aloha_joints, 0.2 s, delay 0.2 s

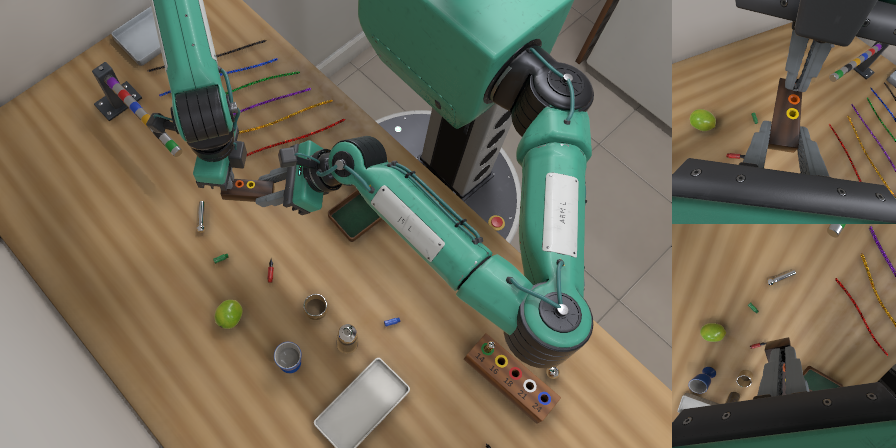R joints 128 17 -119 95 -53 74 111, 560 -35 1022, -1 0 -100, -75 -67 1, 5. L joints 99 42 -92 131 58 -55 -123, 518 17 1000, 53 -55 -64, -71 -70 1, 31. Torso joints 531. Camera 755 493 2051, -25 -30 -92, -76 65 -1
[1.728, 0.727, -1.598, 2.290, 1.011, -0.968, -2.139, 0.28, 2.236, 0.290, -2.077, 1.655, -0.933, 1.297, 1.946, 0.05, 0.531]

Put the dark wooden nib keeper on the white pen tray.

[1.729, 0.724, -1.598, 2.289, 1.011, -0.972, -2.138, 0.00, 2.326, 0.233, -2.201, 1.653, -0.814, 1.215, 2.609, 0.00, 0.531]
